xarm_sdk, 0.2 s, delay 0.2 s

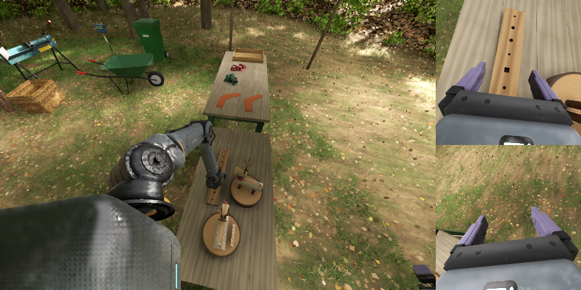R 732 -100 1249, 75 16 -64, 10 -99 -13, 94. L 264 559 832, 28 65 -71, 92 -39 0, 94. Base. Head 80 52. Camera 173 74 1785, 11 61 -79, 98 -18 0
right.set_servo_cartesian([731.8, -100.0, 1248.6, -168.8, -49.3, -2.5])
right.set_gripper_position(850)
left.set_servo_cartesian([263.8, 558.5, 832.1, 179.8, -45.0, 67.1])
left.set_gripper_position(848)
base.move(0.0, 0.0, 0.0)
head.move(79.9, 52.1)

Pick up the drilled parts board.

left.set_servo_cartesian([268.6, 568.5, 807.1, 180.5, -44.9, 66.2])
base.move(0.2, 0.0, 0.0)
